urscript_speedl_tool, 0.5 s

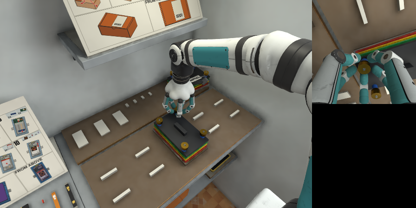R 82 541 515, 0 100 0, -60 0 -80, 32, tips 0 -24 147, 22 -7 147, 14 20 147, -14 20 146, -23 -7 147. Base. Camera 648, -1 70 71, 100 1 0

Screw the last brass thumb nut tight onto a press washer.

speedl(in_tool([0.000, 0.001, -0.001, 0.01, 0.00, -1.61]), a=5)
rq_move(223)
set_thumb([0.000, 0.014, 0.000])
set_index([-0.015, 0.004, 0.000])
set_middle([-0.010, -0.013, 0.000])
set_ring([0.007, -0.008, 0.000])
set_little([0.013, 0.005, 0.000])
set_base([0.000, 0.000, 0.000])
